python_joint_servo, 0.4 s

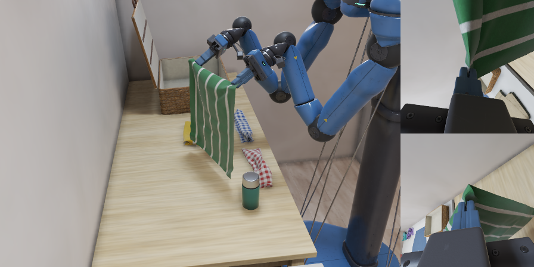R joints 15 19 138 36 -98 30, 562 -216 423, 81 38 -45, 1 -78 -63, 2. L joints -56 22 130 -70 -108 -80, 459 7 421, 82 38 -43, -51 14 -85, 2. Torso joints 716. Base. Camera 656 1140 926, -5 -86 -52, -99 9 -6
right.servo_j([0.269, 0.327, 2.401, 0.622, -1.713, 0.520])
right.gripper.move(0.002)
left.servo_j([-0.981, 0.379, 2.265, -1.217, -1.888, -1.405])
left.gripper.move(0.002)
torso.move(0.716)
base.move(0.000, 0.000, 0.000)

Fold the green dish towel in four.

right.servo_j([0.205, 0.292, 2.296, 0.529, -1.662, 0.467])
right.gripper.move(0.000)
left.servo_j([-0.883, 0.334, 2.225, -1.051, -1.901, -1.327])
left.gripper.move(0.000)
